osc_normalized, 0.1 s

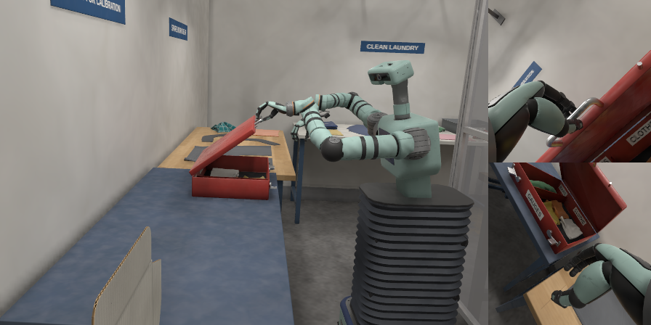R 454 -261 161, 0 0 -100, 95 32 0, 36, tips 13 15 104, 18 64 105, 3 64 105. L 662 1 290, 71 -1 -70, -70 1 -71, 6, tips 13 -29 105, 18 -48 105, 3 -48 105. Base. Camera 696 1849 528, 1 -97 -23, -100 -2 4

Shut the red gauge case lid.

[0.000, 0.000, 0.000, 0.000, 0.000, 0.000, 0.11, 0.000, 0.000, 0.000, 0.000, 0.000, 0.000, 0.000, 0.000, 0.000, -0.040, -0.001, -0.053, 0.000, 0.000, 0.000, 0.92, 0.000, 0.000, 0.000, 0.000, 0.000, 0.000, 0.000, 0.000, 0.000, 0.000, 0.000, 0.000]
